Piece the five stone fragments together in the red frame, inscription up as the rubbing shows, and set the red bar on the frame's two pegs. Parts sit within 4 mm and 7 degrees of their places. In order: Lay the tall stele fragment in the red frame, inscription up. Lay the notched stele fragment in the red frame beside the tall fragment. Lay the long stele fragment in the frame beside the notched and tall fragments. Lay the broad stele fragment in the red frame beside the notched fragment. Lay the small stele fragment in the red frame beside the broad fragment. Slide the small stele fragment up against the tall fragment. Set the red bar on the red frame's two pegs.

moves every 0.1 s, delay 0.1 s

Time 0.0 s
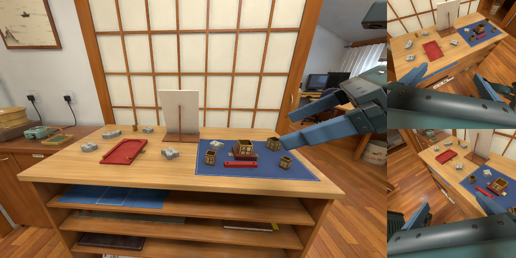C522 R537525307439563548557493582110e624544274 L408509305542565564575516435110e367533227 E484522

hold
R500498500 L500498500
R500493500e500493500 L500493500e500493500
R500485500e501485498 L500486500e500485499
R500479500e500479500 L500479500e500479500
R500475500e498477506 L500475500e501477503
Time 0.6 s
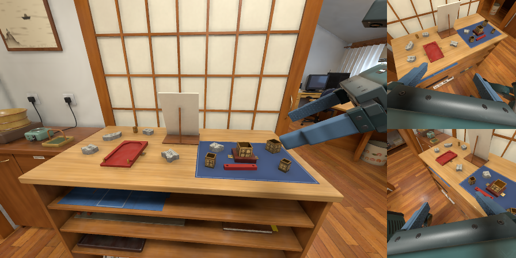C522 R537525307439563548557493582110e624545275 L408509305542565564575516435110e367534228 E484522

R500475500e498477506 L500475500e501476503
R500476500e499478503 L500476500e500477501
R500477500e500477501 L500476500e500477500
R500477500e500477500 L500477500e500477500
R500477500e500477500 L500477500e500477500
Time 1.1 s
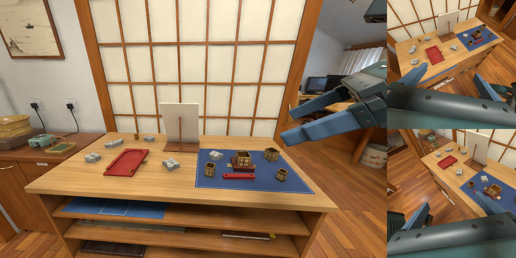C522 R537524307439563548557493582110e623545277 L408508305542565564575516435110e367533228 E484522

R500478500e500477499 L500478500e500478499
R500478500e500478499 L500478500e500478499
R500479500e500479499 L500479500e500479499
R500481500e501480498 L500481500e500481499
R500486500e503482493 L500486500e499484497
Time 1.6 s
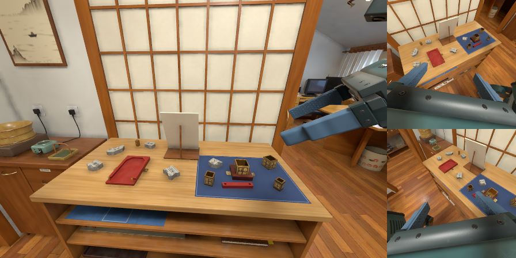C522 R537524307439563548557493582110e623544277 L408507305542565564575516435110e367533228 E484522

R500493500e503488491 L500492500e498490497
hold
R500500500
hold
hold
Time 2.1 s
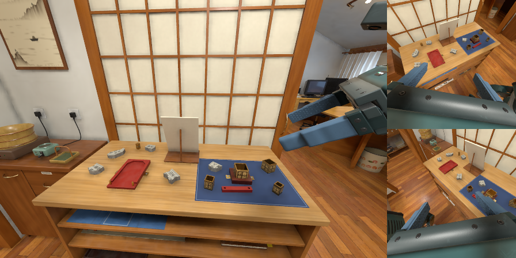C522 R537526307439563548557493582110e624544274 L408509305542565564575516435110e367533227 E484522

hold
B504500494
L500500500 B512500481
B522500464
B532499449
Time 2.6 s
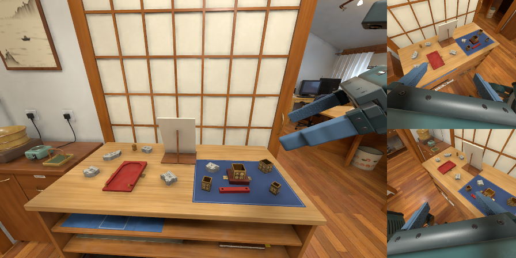C522 R537525307439563548557493582110e623544275 L408509305542564564575516435110e367533225 E484522

B539499438
B543499432
B542499432
B539498437
B533499446
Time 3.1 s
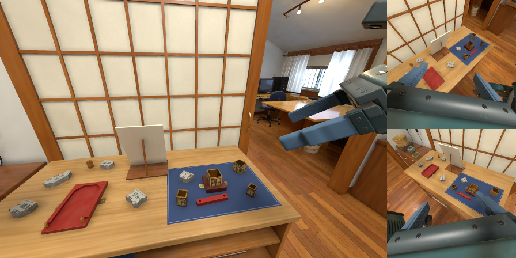C523 R537525307439563548557493582110e623544275 L408509305542565564575516435110e367533222 E484522

B525499459
B515500476
hold
hold
hold
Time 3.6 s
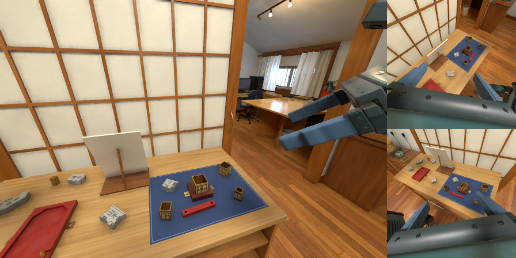C523 R537525307439563548557494582110e624544274 L408509305542565564575516435110e367533228 E484522

hold
hold
hold
hold
E505501
E525507
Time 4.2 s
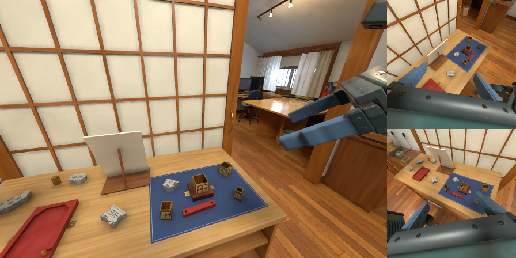C522 R537525307439563548557493582110e624544274 L408509305542565564575516435110e367533228 E484522

E557517
E592527
E618534
E630537
E625536
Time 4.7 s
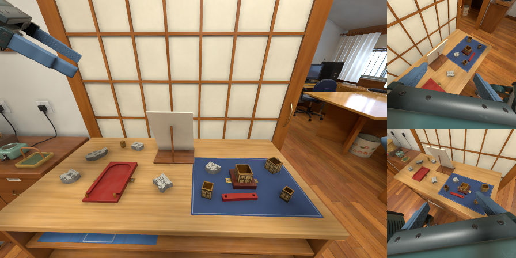C529 R565523286462563568584493554110e632541222 L445507334563565543544516412110e377530278 E506529

E604530
E569520
hold
hold
hold
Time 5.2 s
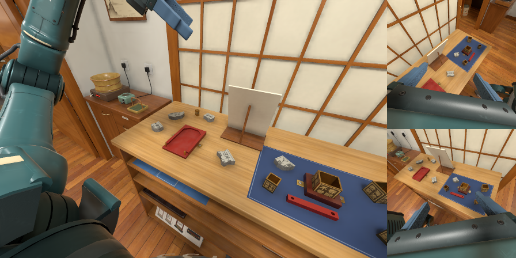C536 R584520252495563577599493512110e617538165 L496504347575565512502516401110e411527326 E532536

hold
hold
hold
L506512503499493501460
L511525505499485502460
L513531507498481503461
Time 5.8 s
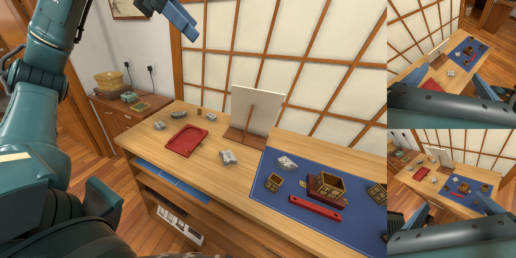C536 R585520251495563578599493511110e617538164 L499507347574566516507515401100e412528326 E532536

L513531506498480502500
L514532506498480502500
L514533506498481502500
L514533506497481502500
L513533506497480502500
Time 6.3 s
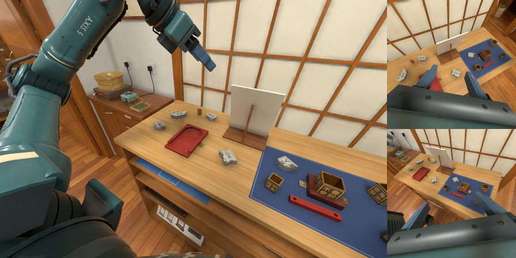C536 R585520251495563578599493511110e617538164 L506524351562569537541512410066e411530327 E532536

L512533506497480502500
L513534505497481501500
L513534505497481501500
L513534505497481501500e521499509
L513535505497480501500
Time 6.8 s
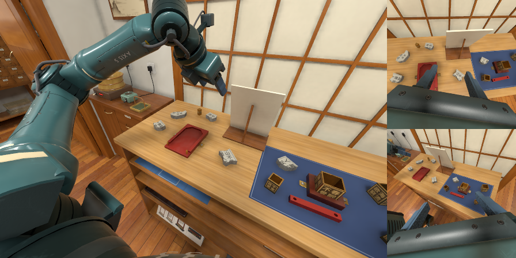C536 R585520251495563578599493511110e617538164 L513542353544573552570509429066e419531331 E532536

L512535504497480500500
L512536504497481500500
L512536504497481500500
L513536503497481500500
L513536503497481500500
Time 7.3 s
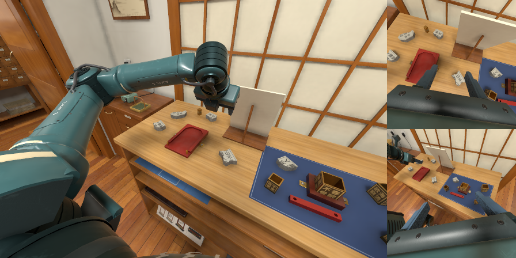C536 R585520251495563578599493511110e617538164 L520562356523577560590506458066e433534337 E532536

L513537503497480499500
L513537503497480499500
L513537503497481499500
L513538502497481498500
L512539502497481498500
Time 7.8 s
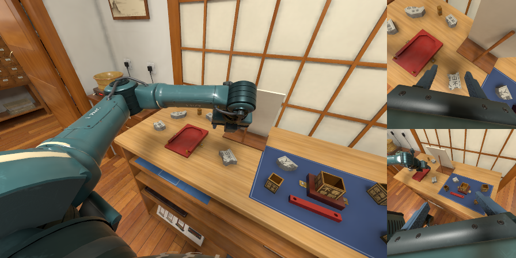C536 R585520251495563578599493511110e617538164 L527582357502580560600503492066e450542339 E532536

L512537502498482498500
L512534501498484499500
L510528501498486499500
L506516501499492499500
L502506500
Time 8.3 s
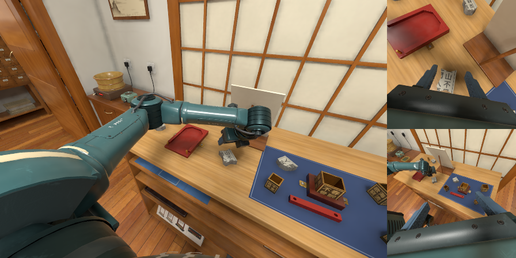C536 R585520251495563578599493511110e617538164 L532600358487583554597501522066e464552338 E532536

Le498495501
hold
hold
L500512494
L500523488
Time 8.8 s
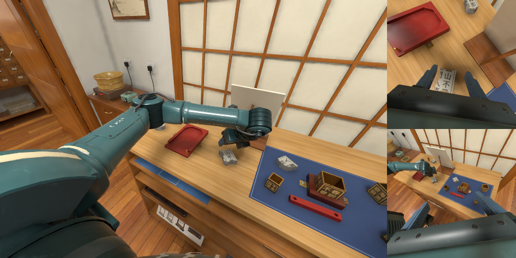C536 R585519251495563578599493511110e617538165 L533600358487583555597500523066e465551338 E532536

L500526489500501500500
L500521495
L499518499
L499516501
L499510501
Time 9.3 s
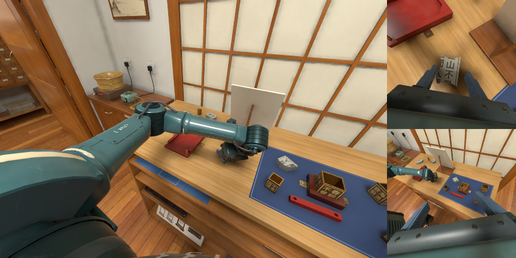C536 R585519251495563578599493511110e617538165 L532612354488583555598500522066e466557337 E532536

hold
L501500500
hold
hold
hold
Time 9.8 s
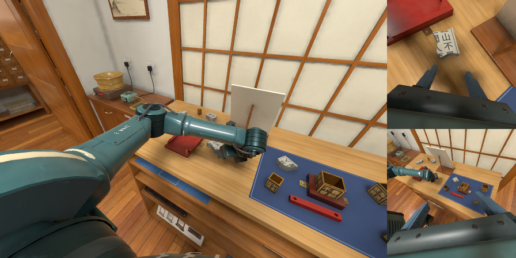C536 R585519251495563578599493511110e617538165 L532614354488583555598500522066e466558336 E532536

L500486498
L500473497500499500500
L497470502500495499500
L493475509500489500500e502480502
L489484516499485500500e502479502
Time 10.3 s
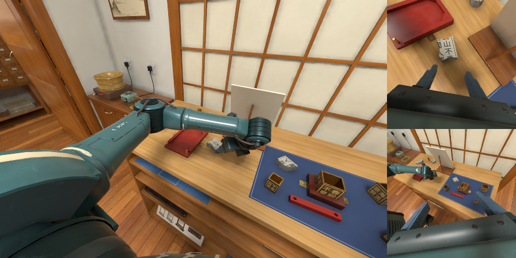C536 R585519251495563578599493511110e617538165 L531604355486583554596499527066e465554337 E532536

L488493519499483500500e502485501
L487499521500482500500e504491500
L488500521500483500500e505493500
Re500500500 L490500518500486500500e504498499
L493501513500489500500
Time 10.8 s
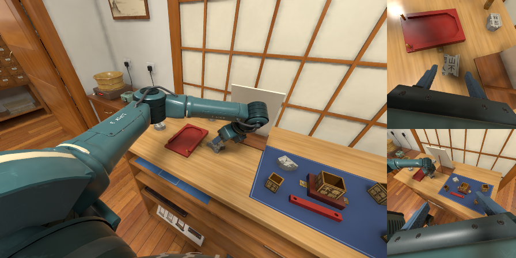C536 R585519251495563577599493511110e617537165 L525600365470583546584500555066e467546338 E532536

L496500507500493500500
hold
hold
hold
L497511505501501500500
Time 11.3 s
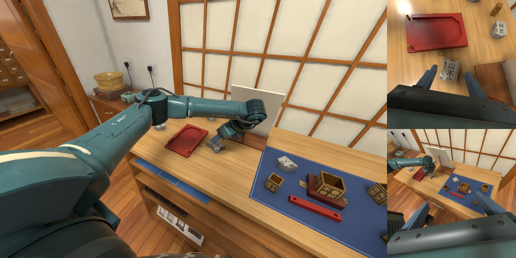C536 R585520251495563578599493511110e617538164 L524602368466583543579500562066e468548337 E532536

L494522509
L493524509
L496518506
L498516503
L498515502
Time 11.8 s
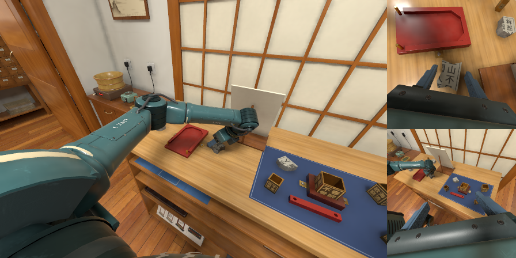C536 R585520251495563578599493511110e617538164 L521611371466583544579500561066e467552337 E532536

L499509501
hold
hold
L500500500
hold
L500500500500500500460
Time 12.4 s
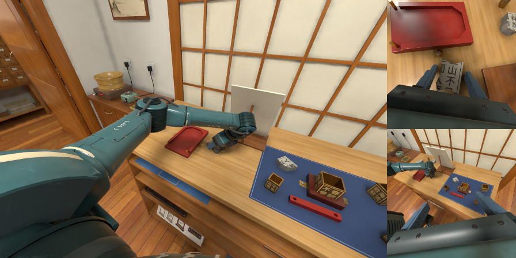C536 R585520251495563578599493511110e617538164 L521614372466583544579500561066e467553337 E532536

L500500500500500500460
L500500500500500500460
L500500500500500500460
L500500500500500500490
L500500500500500500490
L500500500500500500490
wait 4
L500488500
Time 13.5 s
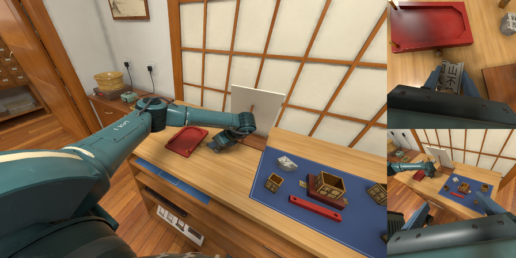C536 R585520251495563578599493511110e617538164 L521614372466583544579500561047e466553337 E532536

L500475500
L498466502500504500500
L494467503500508500500
L491476506500513500500
L489489507500517500500
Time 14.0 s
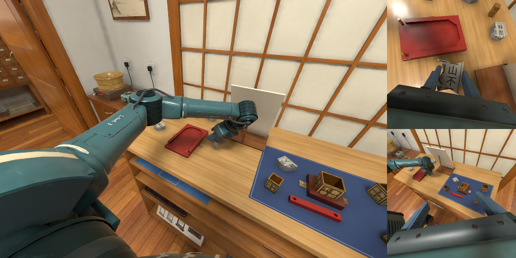C536 R585520251495563578599493511110e617538164 L520602372469583546583499556047e463547338 E532536

L488497508500518500500
L488499509500518500500
L488499508500518500500
L488499508501518500500
L488499508501519500500
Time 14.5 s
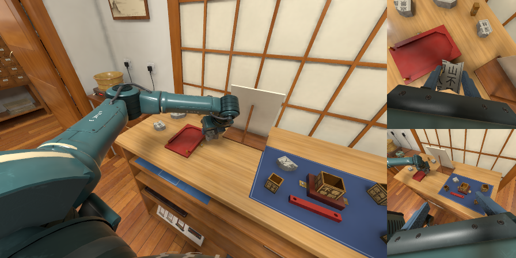C536 R585520251495563578599493511110e617538164 L514599376485583554596500527047e447545339 E532536

L488499508500519500500
L487499507500518500500
L488500507500518500500e471496494
L488501507500518500500e472496493
L488500506500518500500
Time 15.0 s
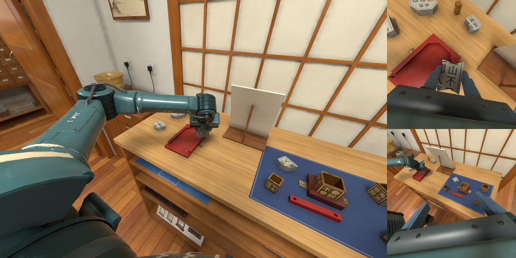C536 R585520251495563578599493511110e617538164 L507599380505583556600500492047e431544336 E532536

L488500506500519500500
L488501506500519500500
L487503506500518500500
L487504506500516500500
L486509507500512500500
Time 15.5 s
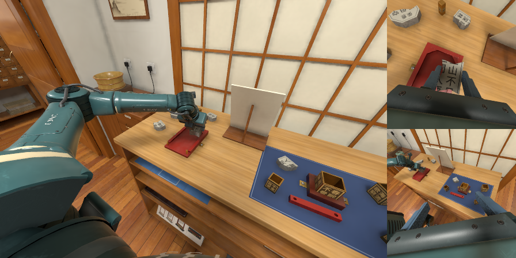C536 R585519251495563578599493511110e617538164 L501600383523583551591500459047e417544331 E532536

L485513507500508500500
L490509504
L497503501500501500500
L500499500
hold
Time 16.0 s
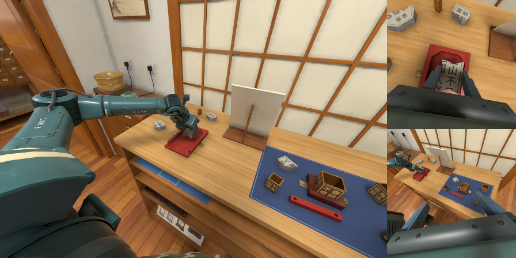C536 R585520251495563578599493511110e617538164 L495604386530583548585500447047e412545328 E532536

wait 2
L501502492
L501505484500501500500
L501508487
L501510495
L502510499
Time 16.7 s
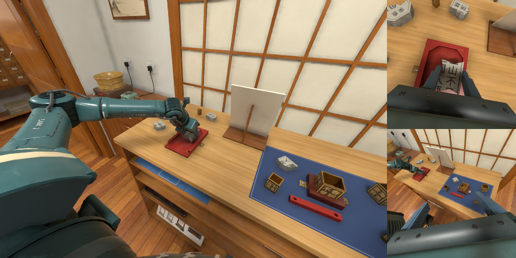C536 R585520251495563578599493511110e617538165 L495606382530583548585500447047e411546328 E532536

L501508499
L501506499
L501505499
L501503499
L501502499
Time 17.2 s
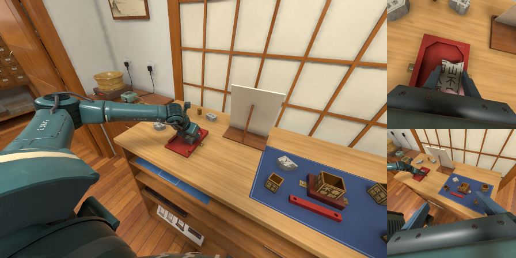C536 R585520251495563578599493511110e617538164 L496611381530583547585500447047e412547328 E532536

hold
hold
hold
L500501500500500500510
hold
hold
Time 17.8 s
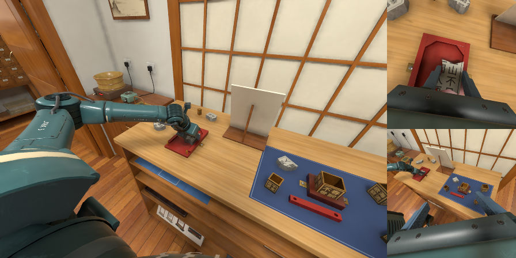C536 R585520251495563578599493511110e617538165 L496611381530583547585500447052e412547328 E532536

hold
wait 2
L499488499e497492499
L496475498500500500522
L487470501500502500500
L476475507500506500500
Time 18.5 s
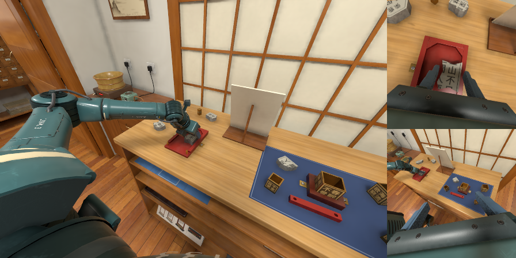C536 R585520251495563578599493511110e617538164 L495606381530583547585500447060e410545327 E532536

L466485516500509500500
L461495521500510500500
L458501523499511500500
L458502523499511500500
L458503523500512500500
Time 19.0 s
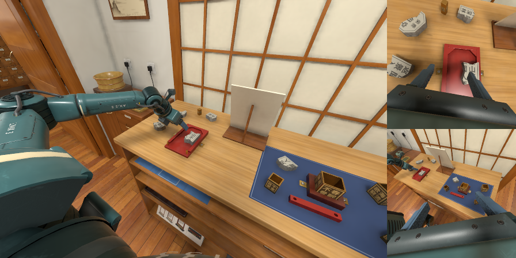C536 R585520251495563578599493511110e617538164 L478599389537583542576500435079e399544319 E532536

L458504523501512500500
L459506522501511500500
L461506521500510500500
L467507518500509500500
L475506514500508500500
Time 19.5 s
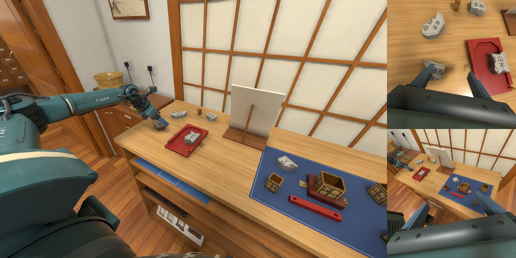C536 R585520251495563578599493511110e617538164 L455602401544583534562500421079e396545316 E532536

L486503508
hold
L500500500501500500500
hold
hold
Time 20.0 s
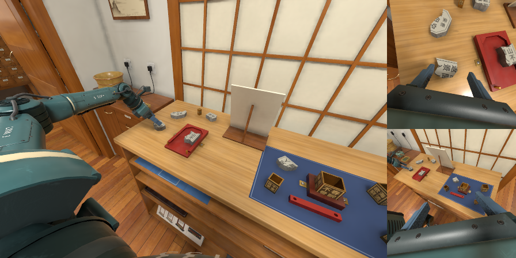C536 R585520251495563578599493511110e617538164 L448603405547583531556500417079e398546318 E532536

L502510505
L503519510499499500500e512502511
L504521510
L503516507
L502515503
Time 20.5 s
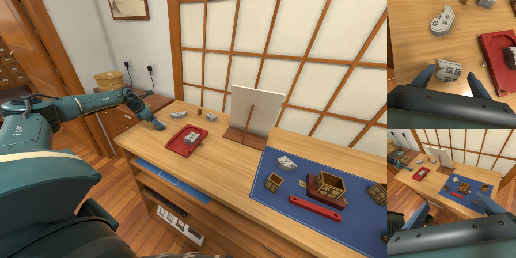C536 R585520251495563578599493511110e617538164 L449610408546583531557499417079e401547321 E532536

L502513502
L502509501
hold
hold
hold
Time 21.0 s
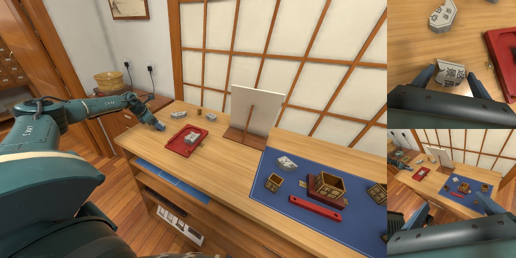C536 R585520251495563578599493511110e617538164 L450615409546583531557499418079e404549323 E532536

hold
L499500500500500500460
L499500500500500500460
L500500500500500500460
L500500500500500500460
L500500500500500500490
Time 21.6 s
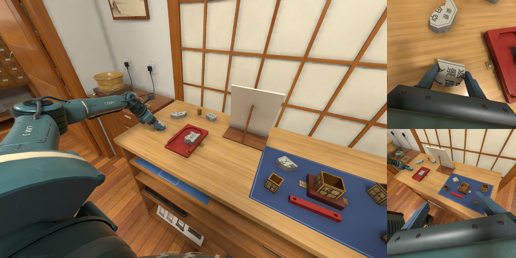C536 R585520251495563578599493511110e617538164 L450615409546583531557500418062e404549322 E532536

L500500500500500500490
L500500500500500500490
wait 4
L500487500
L501474500500499500500
L502466499501495500500
L505467498500491501500
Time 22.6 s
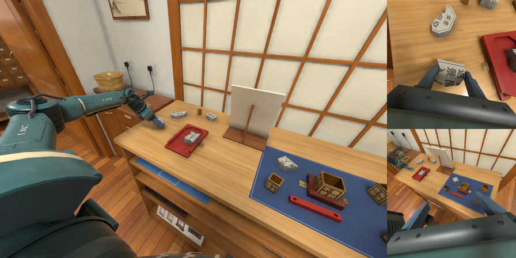C536 R585520251495563578599493511110e617538164 L450608409546583532558500418062e403547322 E532536

L507477497500486500500
L510490497500482500500
L510498496500481500500
L510498496500481500500
L510498496500480500500
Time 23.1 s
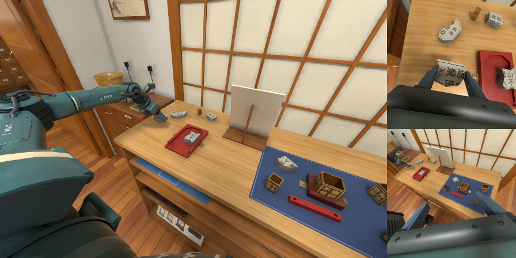C536 R585520251495563577599493511110e617538164 L455600407534583544578500438062e399544319 E532536

L510498496500480500500
L510499496500480500500
L510499495500480500500
L510499495500481500500
Re500501500 L509499495500481500500e511495509
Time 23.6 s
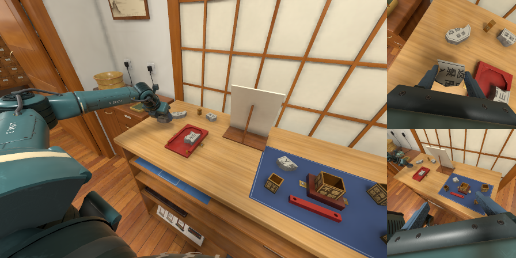C536 R585520251495563578599493511110e617538164 L460600405517583553595500470062e400543320 E532536

L509499494500480500500
L509498494500480500500
L510499494500481500500
L510500494500481500500
L510500493500481500500
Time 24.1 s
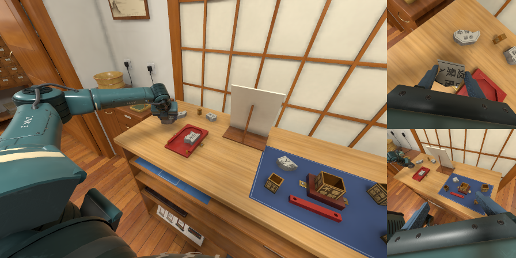C536 R585520251495563578599493511110e617538164 L465599402497583556600500505062e407542325 E532536

L510500493500480500500
L510500493500480500500
L510500493500481500500
L510500493500481500500
L510500493500481500500
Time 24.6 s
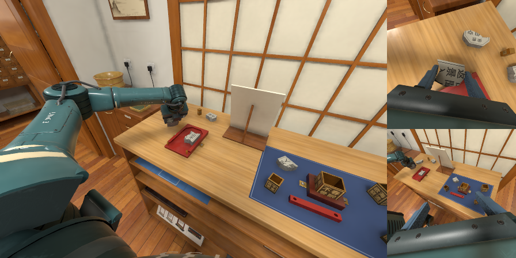C536 R585520251495563578599493511110e617538164 L471600398478583551592500540062e418542332 E532536

L511500492500481500500
L511501492500481500500
L511501492500481500500
L510501492500481500500e527500507
L512501491500482500500e527499506
